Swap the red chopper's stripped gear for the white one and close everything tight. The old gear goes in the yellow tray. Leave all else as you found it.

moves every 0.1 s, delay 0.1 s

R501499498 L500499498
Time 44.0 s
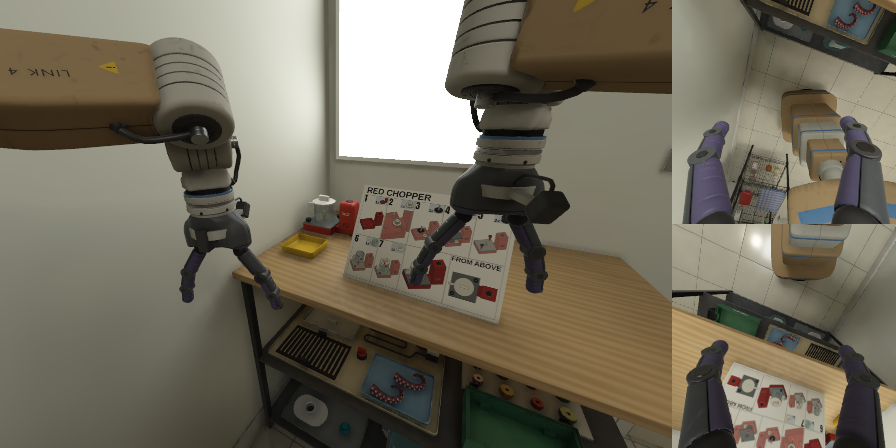C522 R542546320500600500400500510126t500426646i500574647e554489265 L455564331500600500600500490126t500575646i500426647e423495287 E506522

hold
R500498498
R500496498e500498501 Le501500503
R500494498e501495501
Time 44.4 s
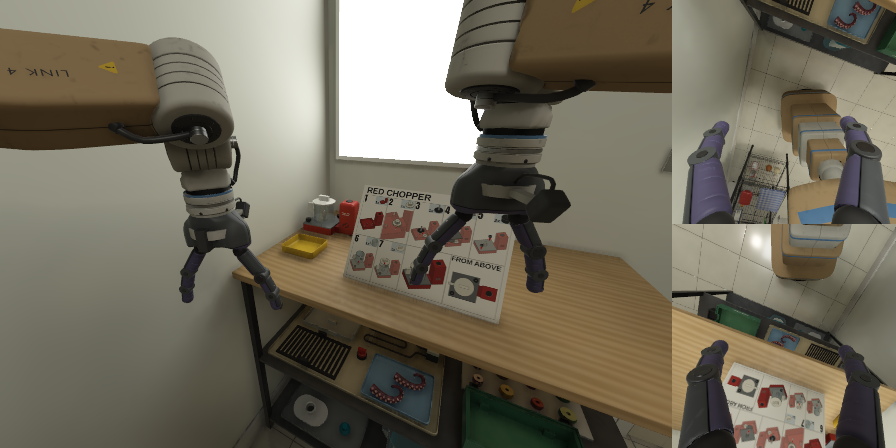C522 R542546320500600500400500510126t500426646i500574647e554489264 L455564331500600500600500490126t500575646i500426647e423495287 E506522

R501493498e501493501 L501500499
R501492498e500493501 Le499497504
R501490498e500492501 Le498496504
R501488498e499491501 Le497495505
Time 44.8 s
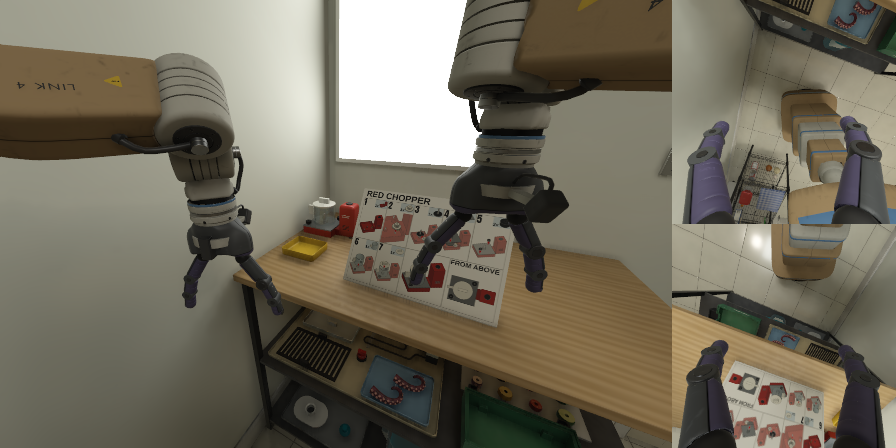C522 R542546320500600500400500510126t500426646i500574647e554489264 L455567332500600500600500490126t500575646i500426647e422497288 E506522

R501487499e499490501 Le497495505
R500486499e499488501 Le497494506
R500485498e499486501 Le497494506
R501483498e499485501 Le497493506
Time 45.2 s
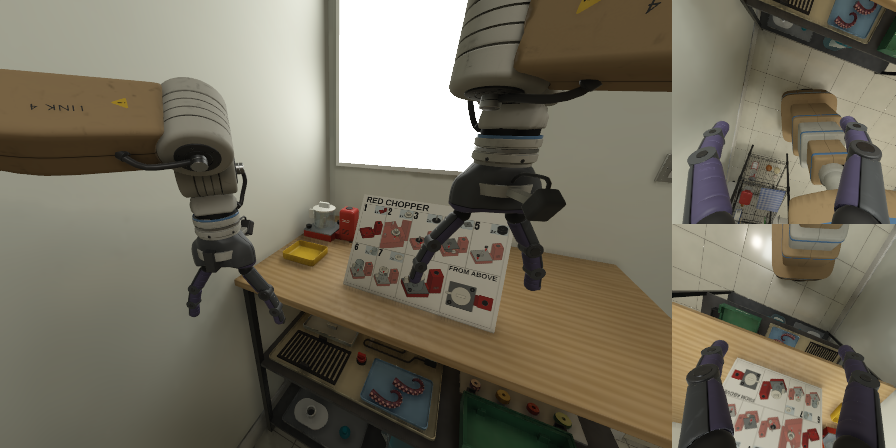C522 R542546321500600499400500510126t500426646i500574647e554489264 L455573332500600500600500490126t500575646i500426647e420500290 E506522

R501481498e499484501 Le497492507
R501480498e499483502 Le497492507
R500480498e499482502 Le497492507
R500480498e499482501 Le497492507
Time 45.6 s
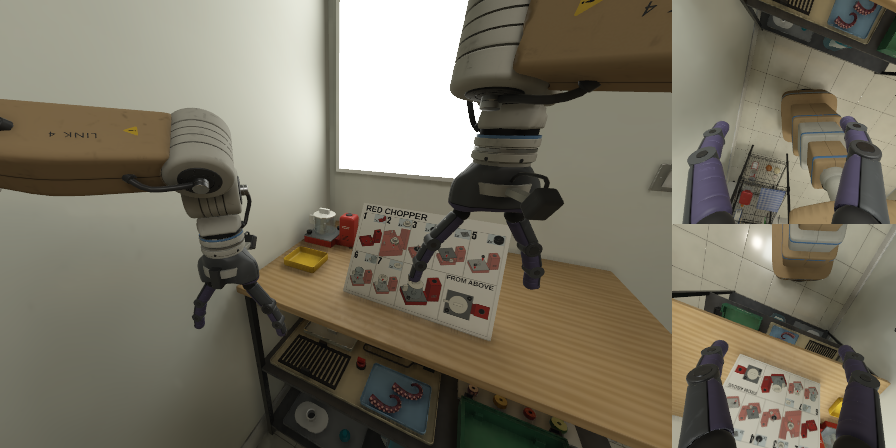C522 R542546322500600500400500510126t500426646i500574647e554490265 L455581333500600500600500490126t500575646i500426647e418504294 E506522

R501479498e498481501 Le498491507
R501478498e498481501 Le499491507
R501476499e498480501 Le499491507
R501476498e497480501 Le499491507
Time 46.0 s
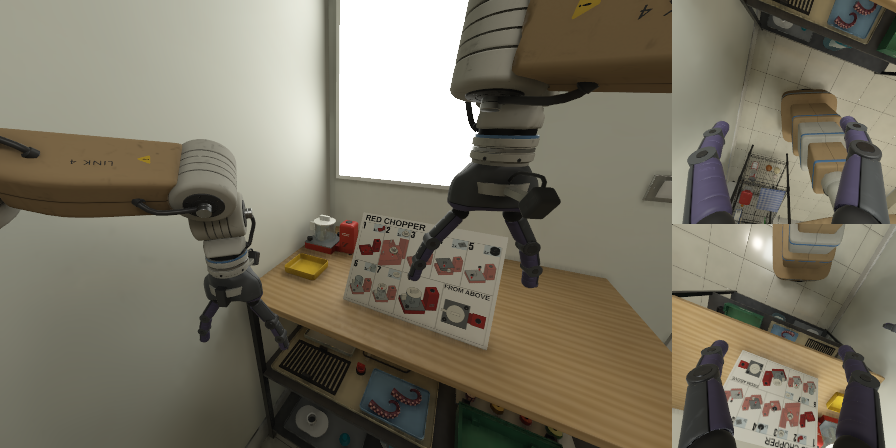C522 R542546322500600500400500510126t500426646i500574647e554490265 L455590334500600500600500490126t500575646i500426647e416508297 E506522

R501476498e497480501 Le500491506
R501476498e499480500 Le500491506
R501475499e500478499 Le500491506
R501475498e502477499 Le501491506
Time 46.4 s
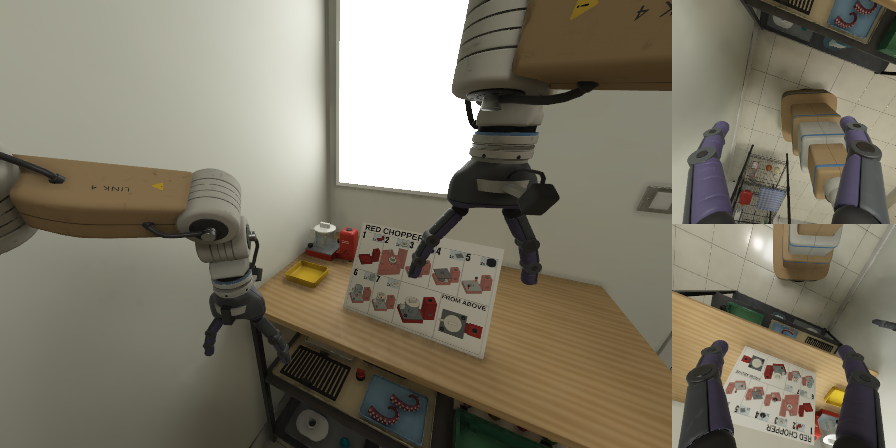C522 R543545323500600500400500510126t500426646i500574647e554490265 L455599335500600500600500490126t500575646i500426647e416514300 E506522

R501475498e501477500 Le501491506
R501476498e501478500 Le502491506
R500476498e500479501 Le502491506
R500476498e499479502 Le502491506
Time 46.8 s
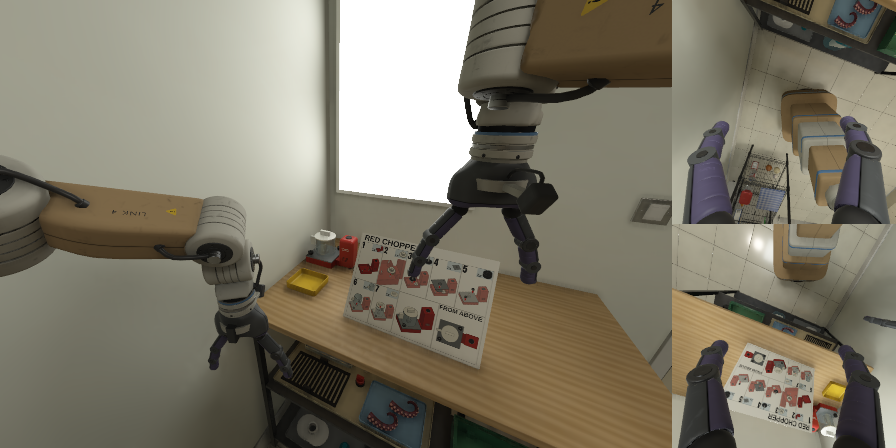C522 R543545323500600500400500510126t500426646i500574647e555489264 L455609335500600499600500490126t500575646i500426647e416519303 E506522

R501477498e498481504 Le502492505
R501478498e497482505 Le503492505
R500478498e498481505 Le503492505
R500479498e500481504 Le503492505
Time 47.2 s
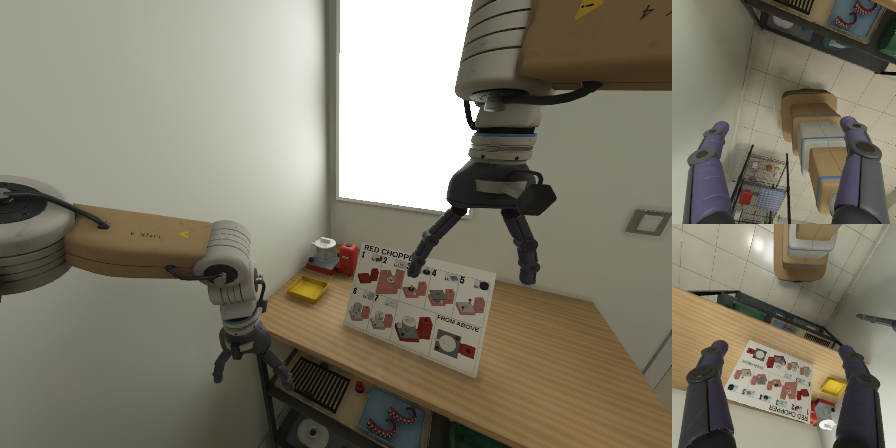C522 R542546324500600500400500510126t500426646i500574647e554489265 L455619335500600500600500490126t500575646i500426647e416525305 E506522

R501480498e500482504 Le503493504
R501482498e499484504 Le503494504
R501482498e499486503 Le503494503
R501483498e498487503 Le503495503
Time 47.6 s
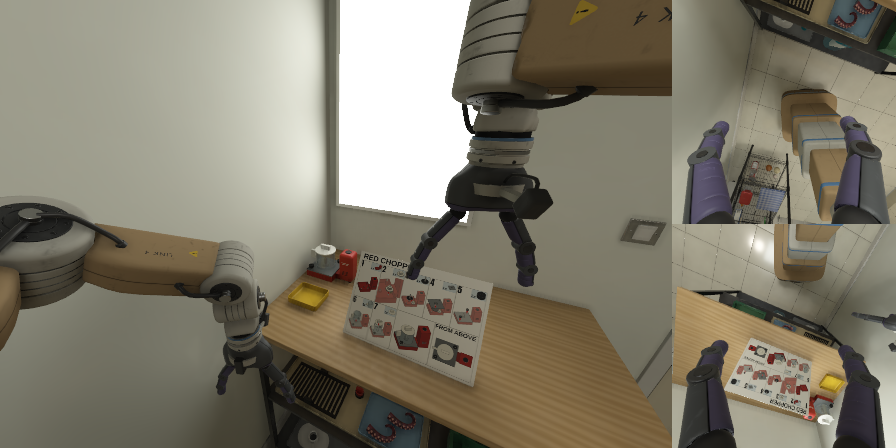C522 R542547324500600500400500510126t500426646i500574647e555490265 L455628335500600499600500490126t500575646i500426647e417531307 E506522

R501484497e498489503 Le503496502
R500486497e498490503 L501497498e503496502
R500487498e499491503 Le503496502
R501489498e499493503
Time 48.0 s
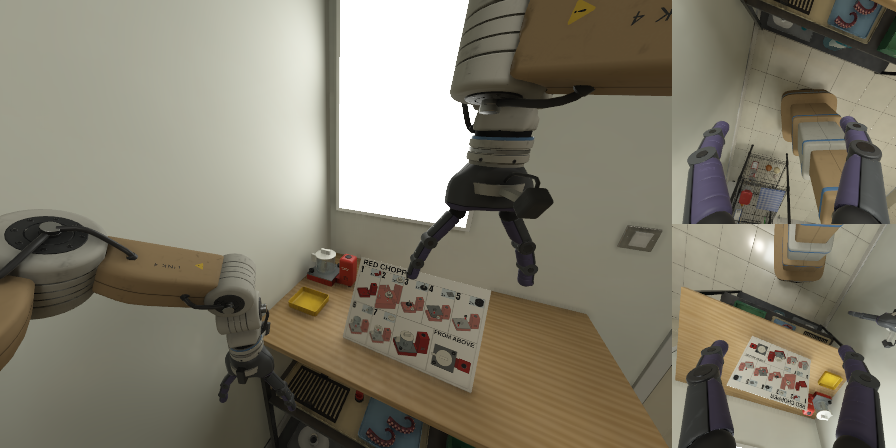C522 R542547324500600500400500510126t500426646i500574647e554489265 L455634335500600499600500490126t500575646i500426647e418534308 E506522

R501491498e499494502 L500498499
R501492497e499496502
R501493497e499497503
R501495498
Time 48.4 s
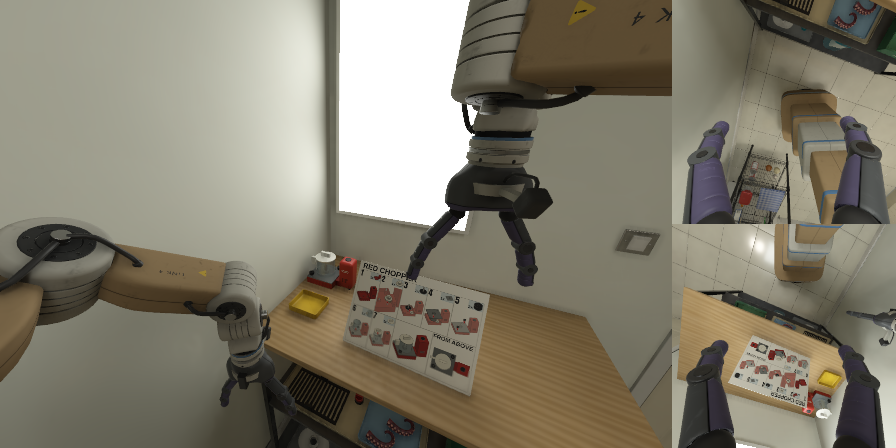C522 R542547324500600500400500510126t500426646i500574647e554489265 L455637335500600500600500490126t500575646i500426647e419537309 E506522

R501497498
hold
hold
hold
B500501498
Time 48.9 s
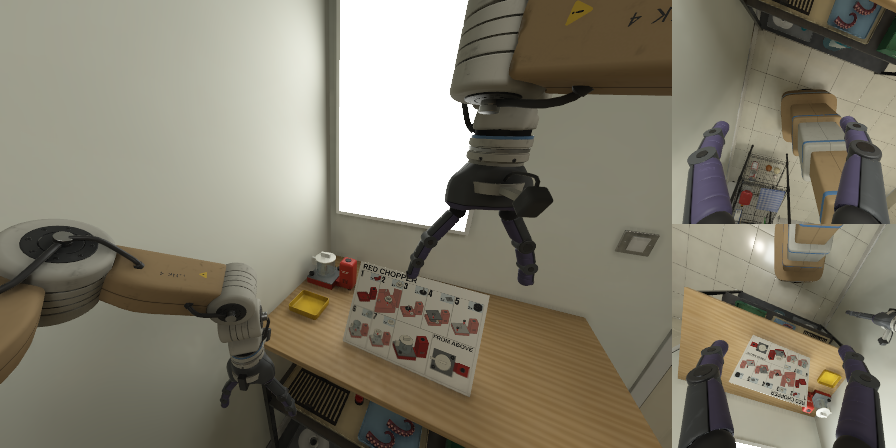C522 R542546324500600500400500510126t500426646i500574647e554489265 L455638335500600500600500490126t500575646i500426647e419537309 E506522

B500502492
B501504485
B501507478
B501509470
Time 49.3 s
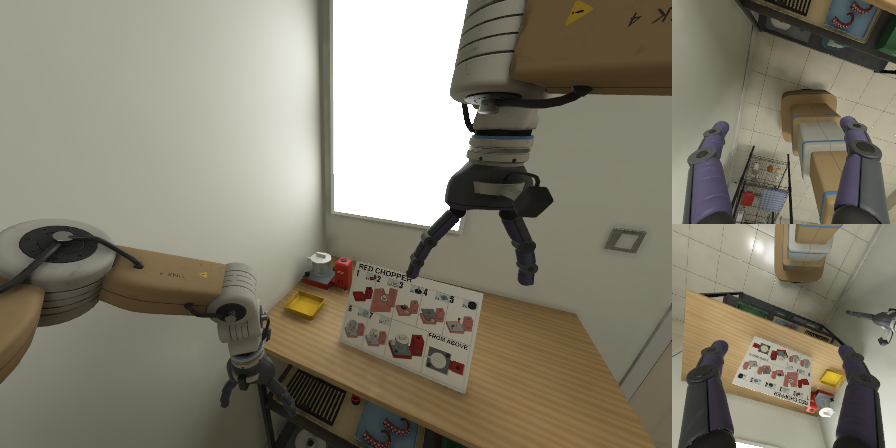C522 R542546324500600500400500510126t500426646i500574647e554489266 L455638336500600500600500490126t500575646i500426647e418537308 E506522

B501511463
B502513457
B503514450
B503516444
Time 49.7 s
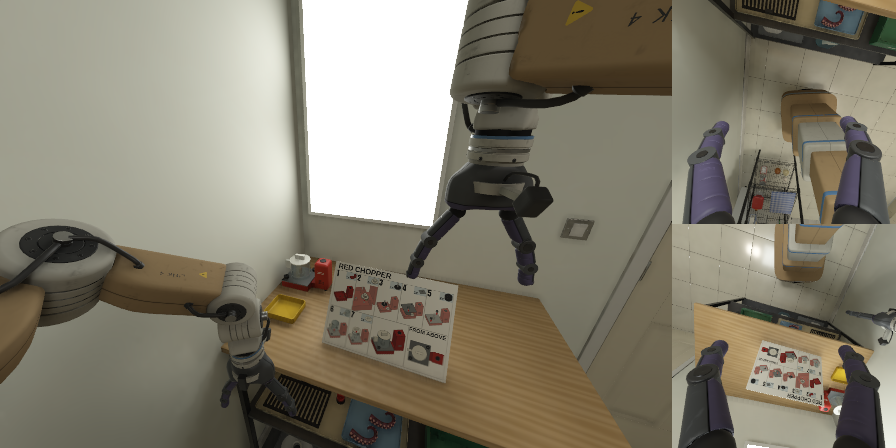C522 R542546324500600500400500510126t500426646i500574647e554489266 L455638336500600500600500490126t500575646i500426647e418537307 E506522

B503518438
B503519435
B504521429
B504522424
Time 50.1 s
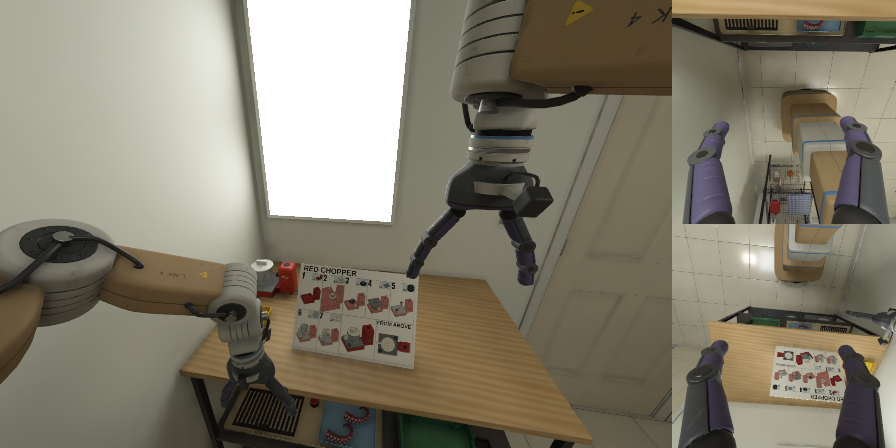C522 R542546324500600500400500510126t500426646i500574647e554489267 L455638335500600500600500490126t500575646i500426647e418537306 E506522

B504523422
B504524419
B505524416
B505525414
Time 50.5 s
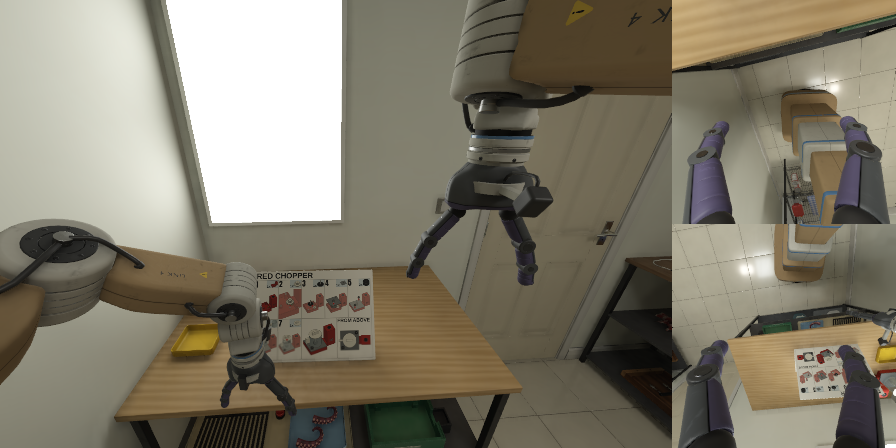C522 R542546324500600500400500510126t500426646i500574647e554489267 L455638336500600500600500490126t500575646i500426647e417537306 E506522

B505525414
B505526413
B505525414
B505525414
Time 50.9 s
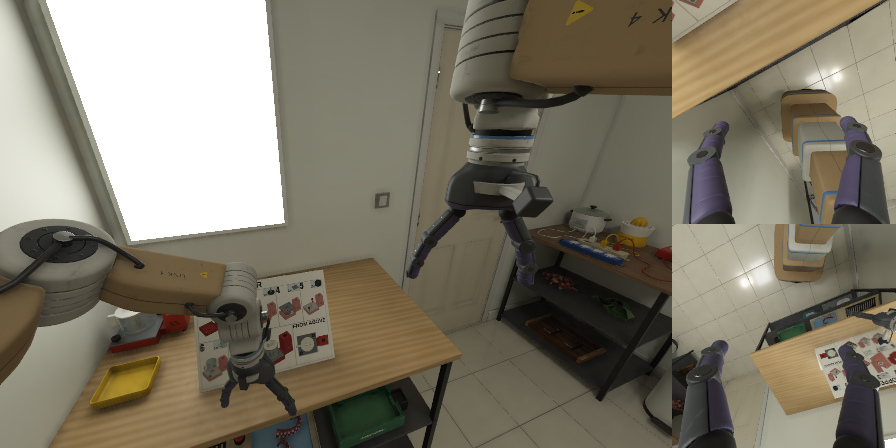C522 R542546324500600500400500510126t500426646i500574647e554489267 L455638335500600500600500490126t500575646i500426647e417537306 E506522

B505524416
B504524420
B504523423
B504522425
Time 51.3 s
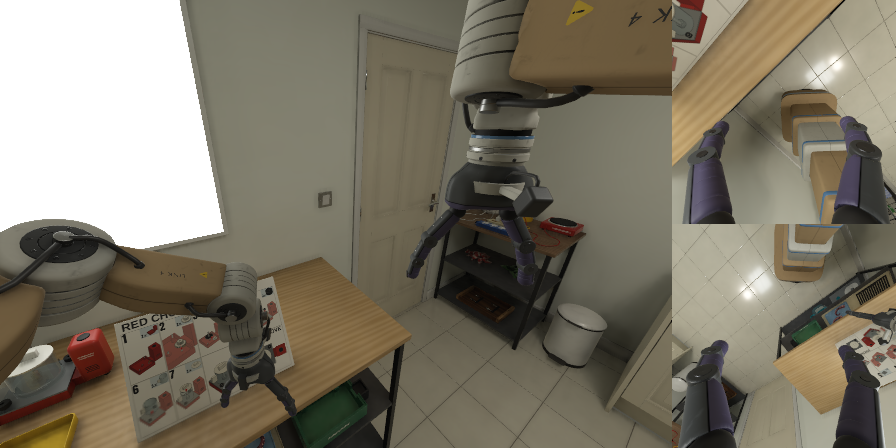C522 R542546324500600500400500510126t500426646i500574647e554489267 L455638335500600500600500490126t500575646i500426647e418537306 E506522

B504521428
B504520432
B503518438
B502516445
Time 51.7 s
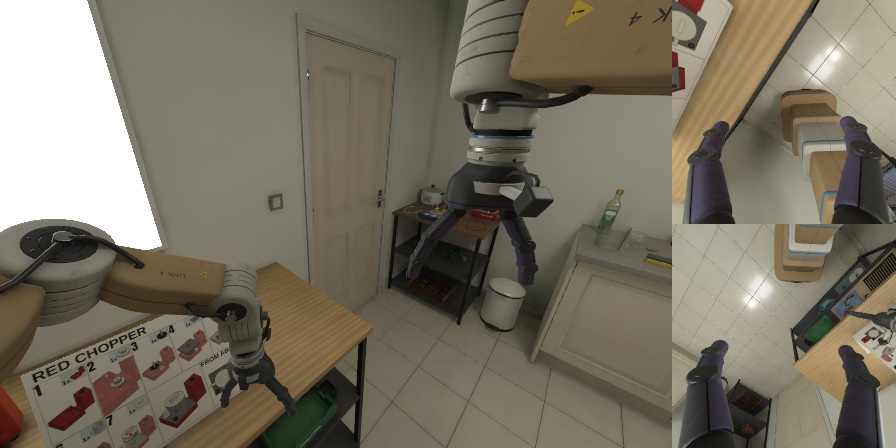C522 R542546324500600500400500510126t500426646i500574647e554489266 L455638336500600500600500490126t500575646i500426647e418537307 E506522

B502514450
B502513455
B502511463
B502509470
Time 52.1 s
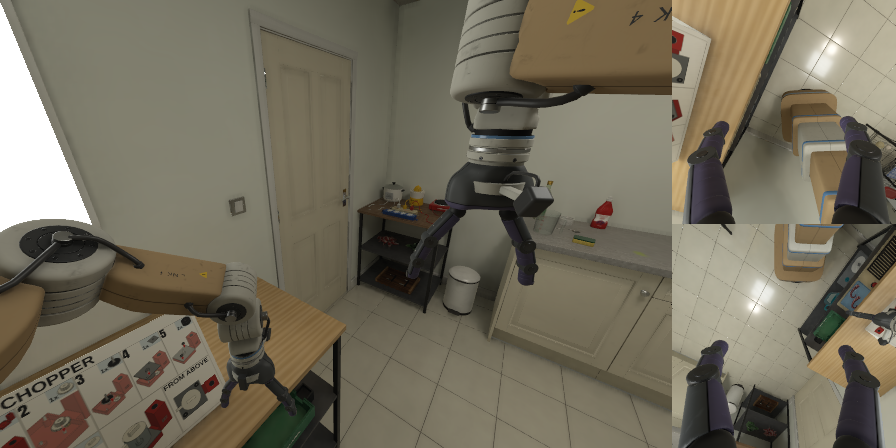C522 R542546324500600500400500510126t500426646i500574647e554489266 L455638335500600500600500490126t500575646i500426647e418537308 E506522

B501507477
B500505484
B500503492
hold
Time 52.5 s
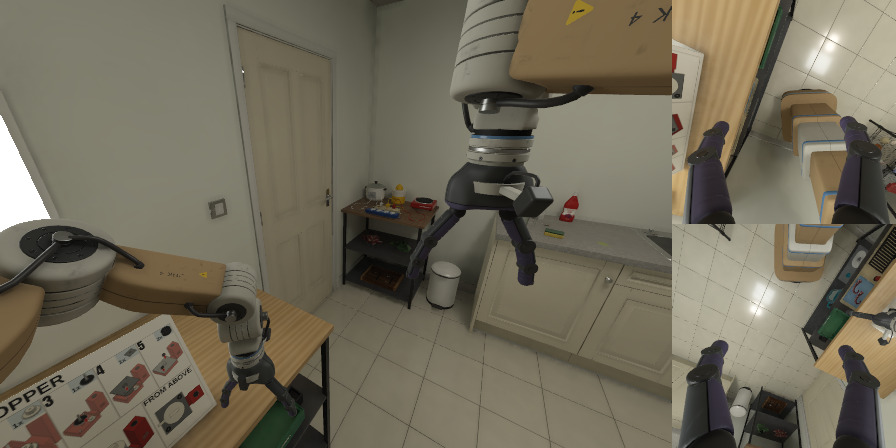C522 R542546324500600500400500510126t500426646i500574647e554489265 L455638335500600500600500490126t500575646i500426647e419537308 E506522

hold
hold
E508503
E530510
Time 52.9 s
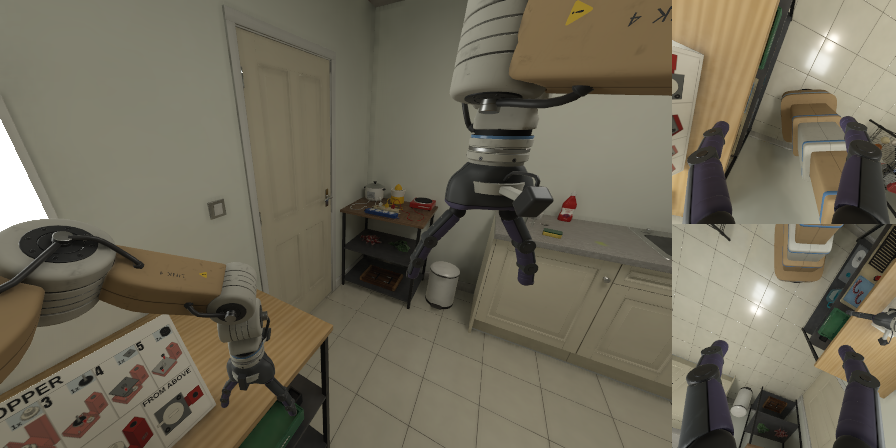C522 R542546324500600500400500510126t500426646i500574647e554489265 L455638336500600500600500490126t500575646i500426647e419537309 E506522

E563522
E596533
E621542
E632546
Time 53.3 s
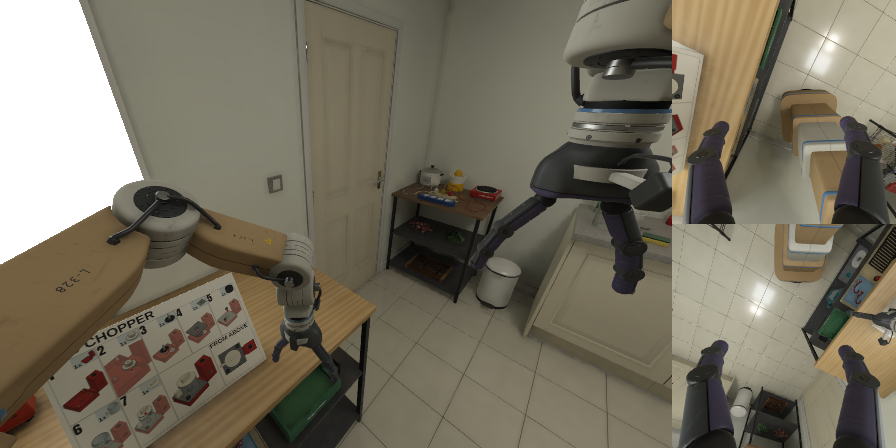C528 R566544309500600499407500536126t500426646i500574647e562487249 L486636343500600500593500464126t500575646i500426647e443535328 E522528

E628545
E609538
E577527
hold
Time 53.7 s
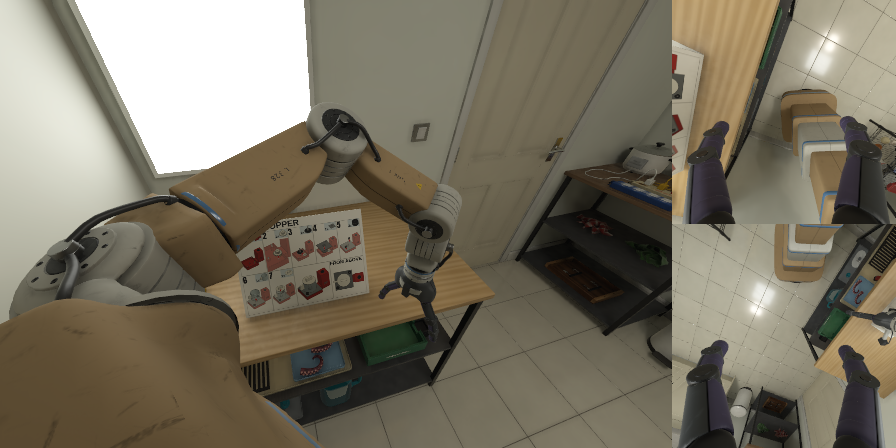C538 R596541266500600499437500578126t500426646i500574647e563483216 L544632336500600500563500422126t500575646i500426647e499531343 E552538

hold
hold
hold
hold
hold
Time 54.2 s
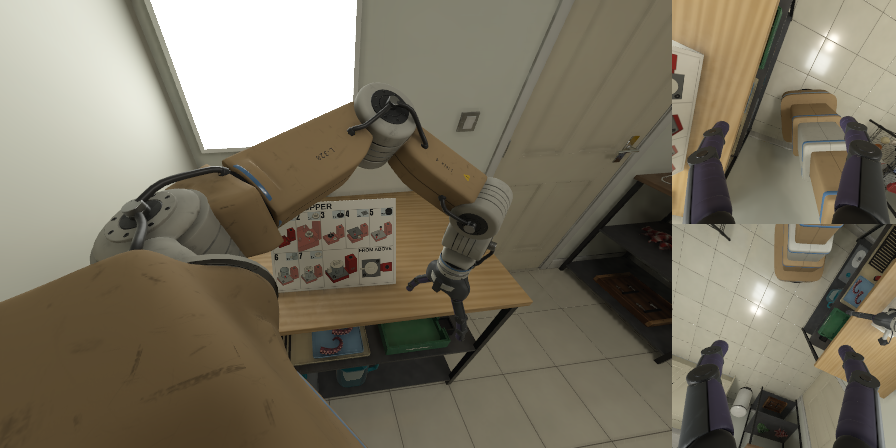C540 R599540256500600499446500584126t500426646i500574647e561483210 L554632331500600500554500416126t500575646i500426647e510531343 E557540

hold
L499499498
L497503496499499500500
L495511491496497499500
L491519485494495499500
L487527480491492499500
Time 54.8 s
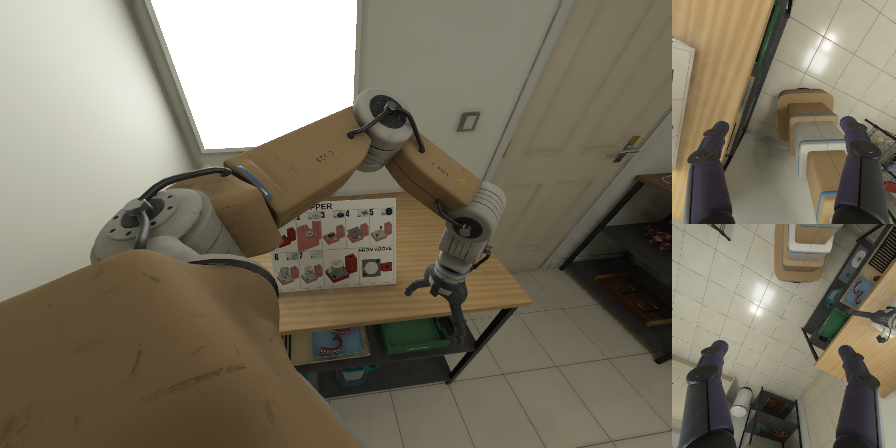C540 R599540256500600500446500584126t500426646i500574647e561483210 L553635329501600496557497418126t500575646i500426647e510532344 E557540

L483533474488489499500
L478537469486486499500
L474539464485483499500
L469540460484479500500
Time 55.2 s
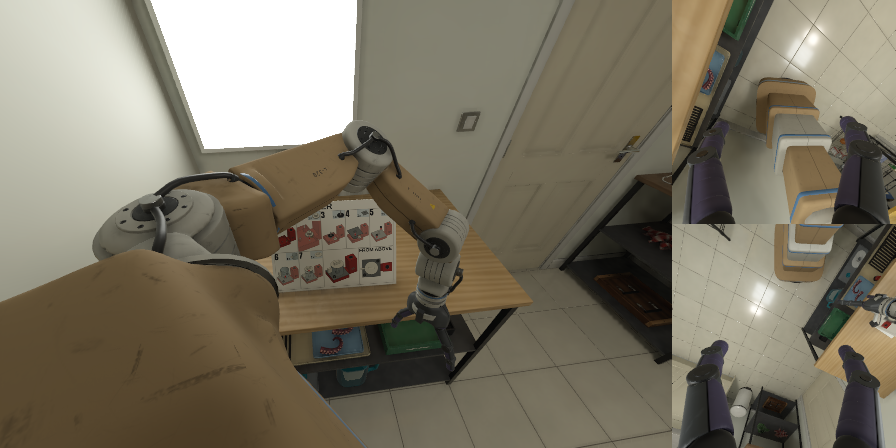C540 R599540256500600500446500584126t500426646i500574647e561483210 L546650317503598479570483431126t500575646i500426647e505545348 E557540

L465538458483475501500
L460536457482470502500
L457531459482466504500
L455525464483463506500
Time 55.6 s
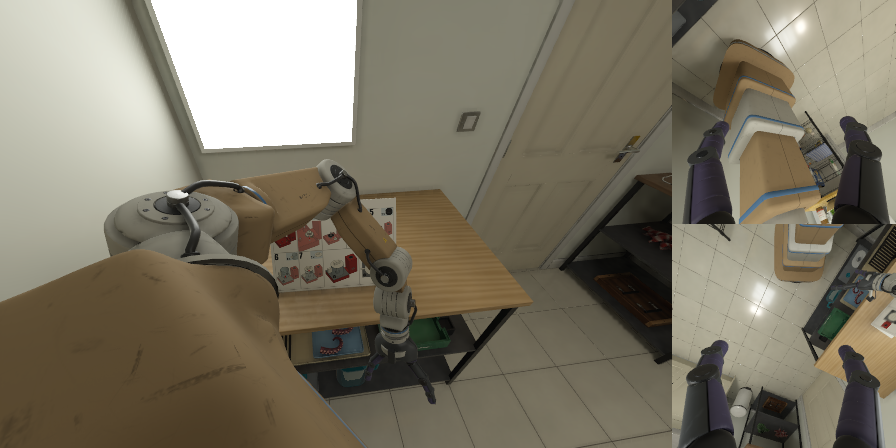C540 R599540256500600500446500584126t500426646i500574647e561483210 L531666299513590459591472468126t500575646i500426647e491564353 E557540

L451522470485460509500
L448517478487458511500
L444513485489456513500e434519495
L440509493491454515500e432511493
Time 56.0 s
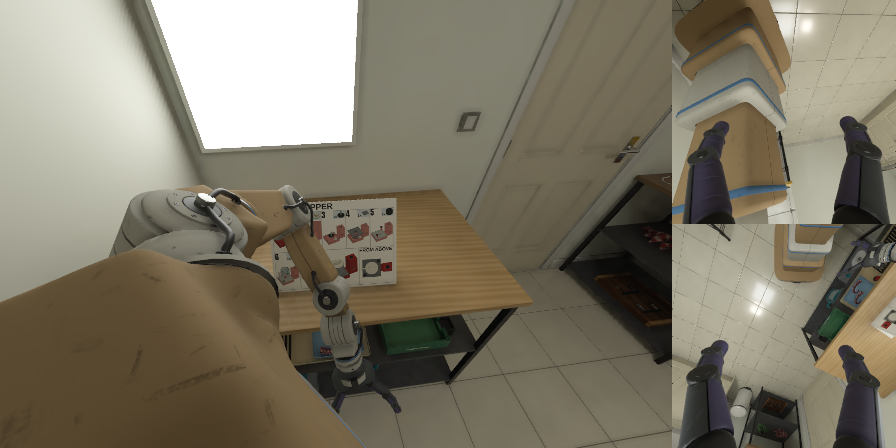C540 R600540256500600500446500584126t500426646i500574647e561483210 L511675288527584453594486529126t500575646i500426647e469578353 E557540

L436506501494455517500e436501492
L433502507497456518500e442493492
L432498511500459518500e450486493
L430495515501461519500e455480494
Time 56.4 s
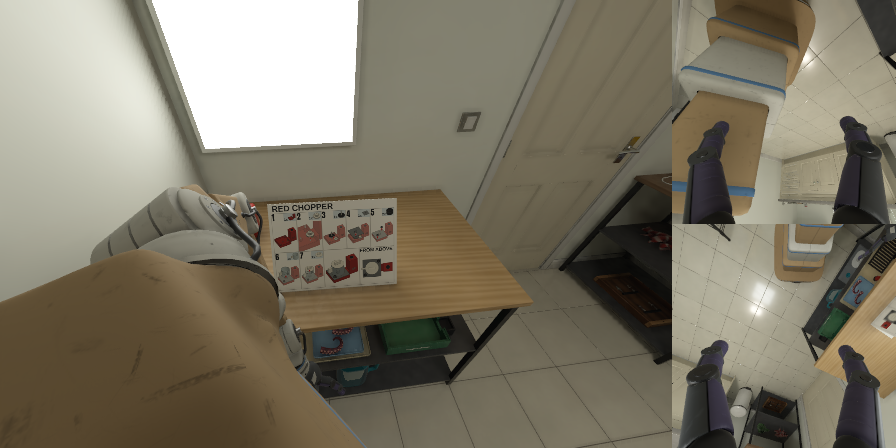C540 R600540256500600500446500584126t500426646i500574647e562483210 L484678289532589467557510581126t500575646i500426647e443579350 E557540

L433491517503464518500e462477495
L435488519505467518500e469475496
L440485518506471516500e476475498
L446483517506475514500e482476499
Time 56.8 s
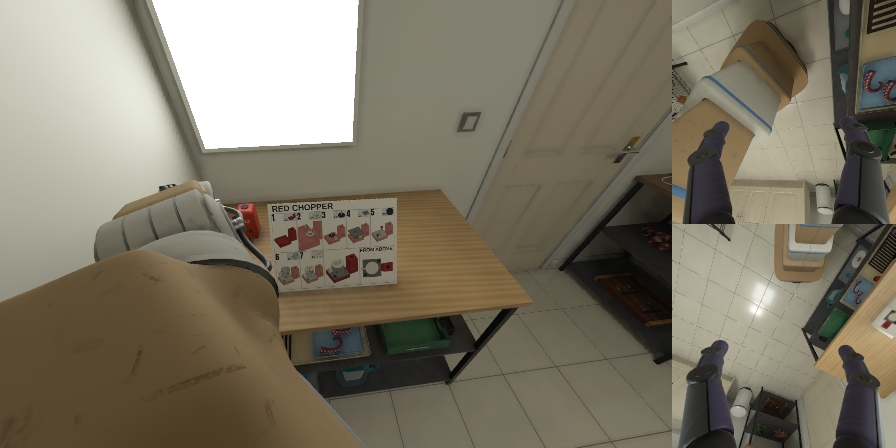C540 R600540256500600499446500584126t500426646i500574647e562483210 L456674298519597485506514599126t500575646i500426647e426570348 E557540

L454483515506480513500e487478500
L461484513506483511500
L471487510505487508500
L478489507504491506500
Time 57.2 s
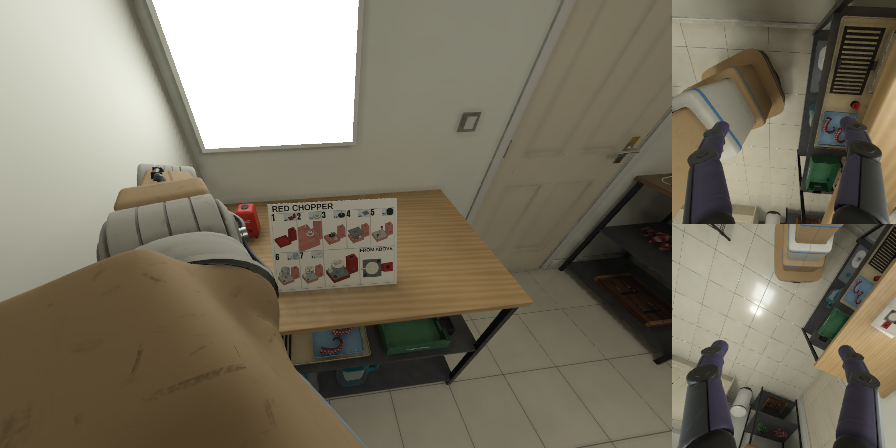C540 R600540256500600499446500584126t500426646i500574647e562483210 L437667305505600497476504597126t500575646i500426647e420560348 E557540

L487493503503495504500
L494496500
hold
hold
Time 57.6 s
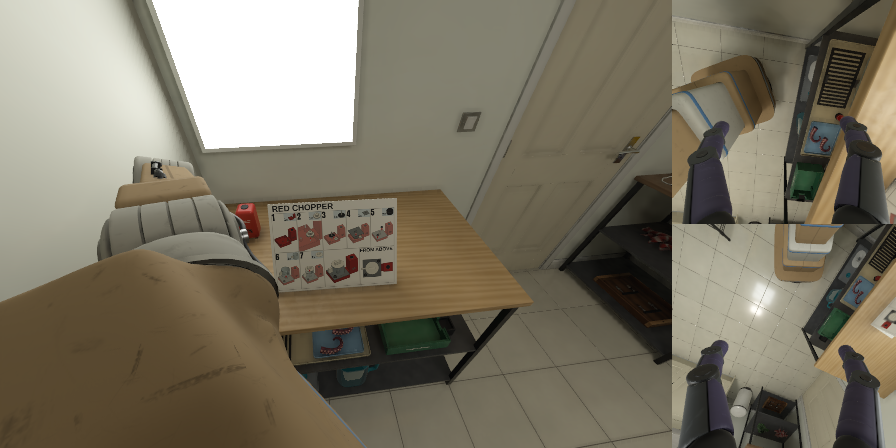C540 R600540256500600499446500584126t500426646i500574647e562483210 L432665307500600500469500595126t500575646i500426647e419557348 E557540

hold
hold
L500498498
hold
L500498497
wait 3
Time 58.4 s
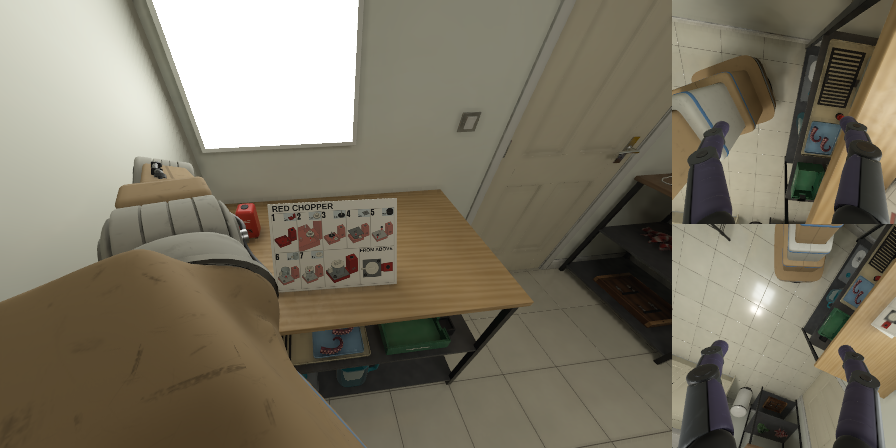C540 R600540256500600500446500584126t500426646i500574647e562483210 L432665306500600500469500595126t500575646i500426647e419558348 E557540

B500502498
B499507494
B497516488
B495526481
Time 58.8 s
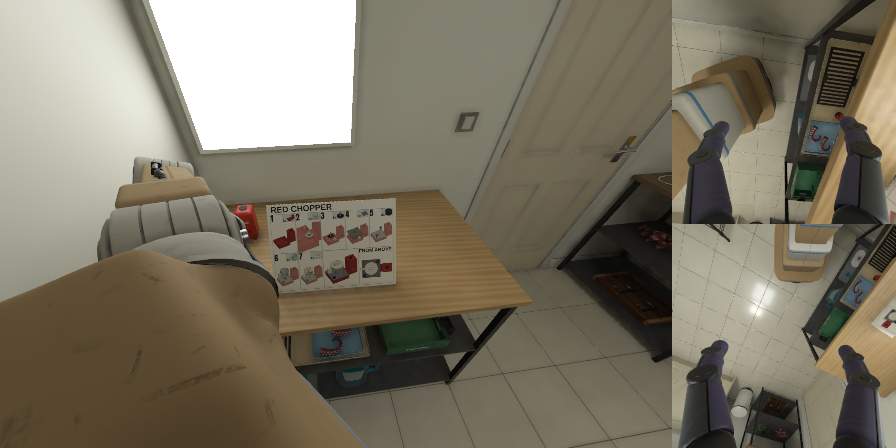C540 R600540256500600500446500584126t500426646i500574647e562483211 L432665306500600500469500595126t500575646i500426647e418558348 E557540

B493535474
B492542469
L499499500 B492548464
B492549463
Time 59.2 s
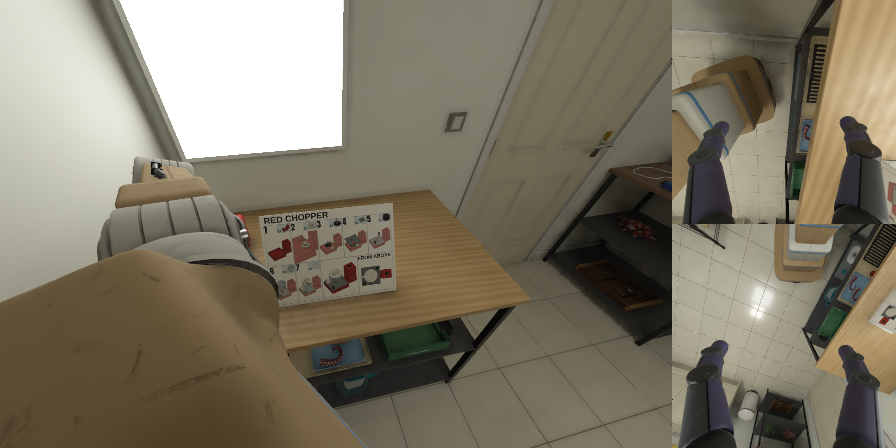C540 R600540256500600500446500584126t500426646i500574647e564483210 L432665306500600500469500595126t500575646i500426647e419558346 E557540

B491551462
B491549464
B492545467
B493538472
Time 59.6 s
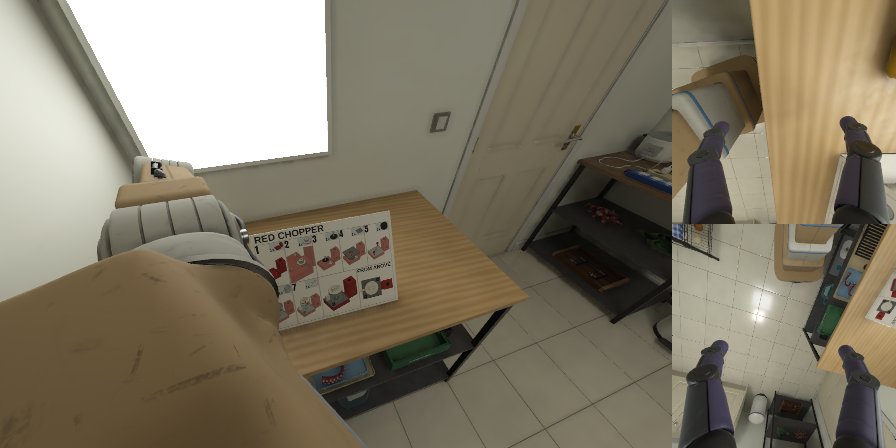C540 R600540256500600499446500584126t500426646i500574647e565483209 L433665306500600500469500595126t500575646i500426647e420557345 E557540

B494531477
B496522484
B498511492
hold
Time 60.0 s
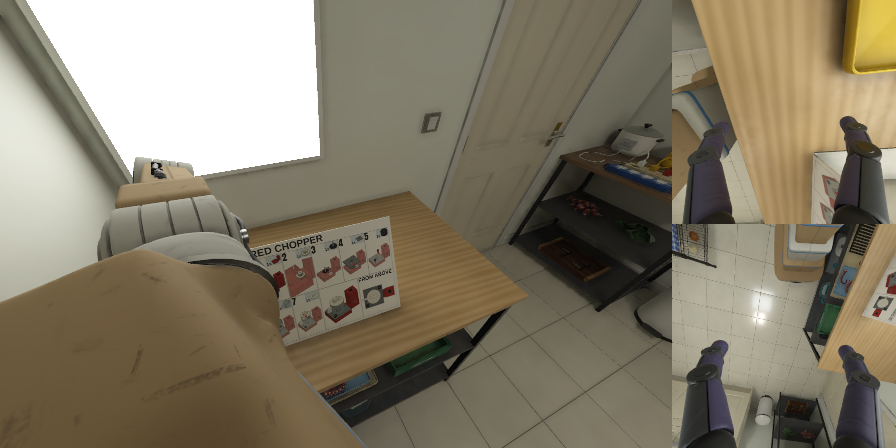C540 R601540255500600499446500584126t500426646i500574647e564483209 L433665306500600500469500595126t500575646i500426647e420558346 E557540

hold
hold
hold
hold
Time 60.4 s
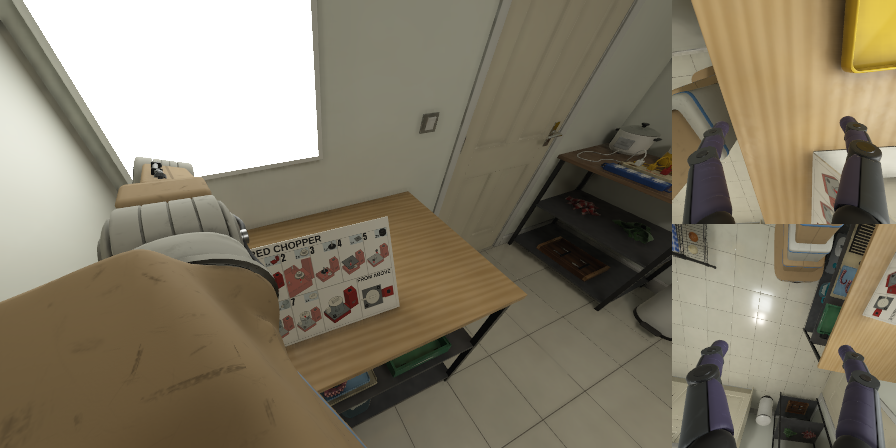C540 R600540256500600500446500584126t500426646i500574647e562483210 L432665306500600500469500595126t500575646i500426647e419558348 E557540

hold
hold
hold
hold
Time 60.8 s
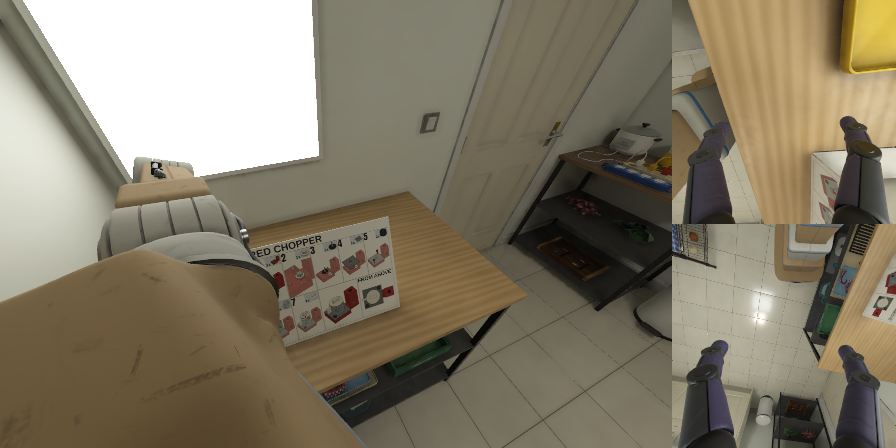C540 R600540256500600499446500584126t500426646i500574647e562483210 L432665306500600500469500595126t500575646i500426647e419558348 E557540

hold
L492491509t500493500i500507500
L483483520t500488500i500512500
L476477527t500489500i500511500
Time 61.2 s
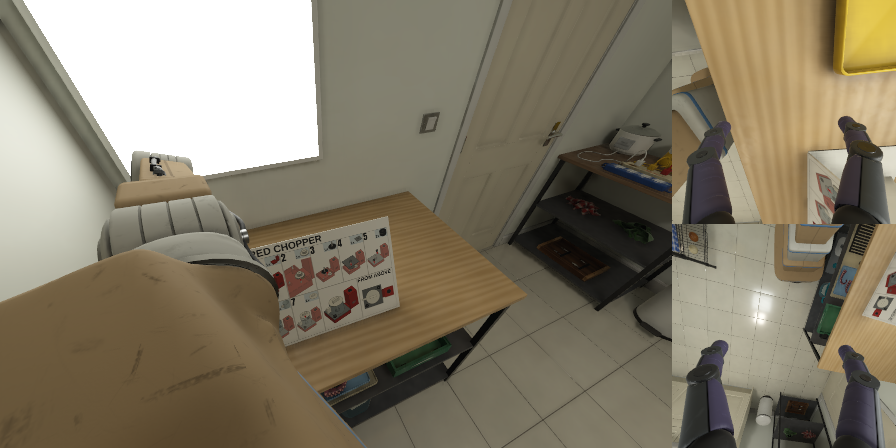C540 R600540256500600500446500584126t500426646i500574647e562483210 L430663309500600500469500595123t500570646i500431647e419555348 E557540

L472474531t500497501i500506502
L469472533t500483502i500528502
L468471534t500501499i500502499
L470471534t500502498
